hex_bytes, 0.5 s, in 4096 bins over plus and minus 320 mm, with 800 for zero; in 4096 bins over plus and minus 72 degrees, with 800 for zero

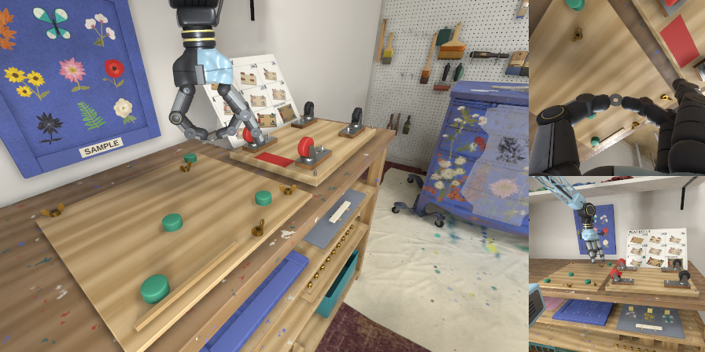R -120 185 520, 0 100 0, 99 0 11, 16, tips 0 -22 158, 30 100 174, 0 17 160, -30 101 174. Base. Camera 321, -2 48 88, 100 4 0

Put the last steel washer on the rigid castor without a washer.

ACEA2B8048017F78CAFD8800800800800800800800800800800800800800800800
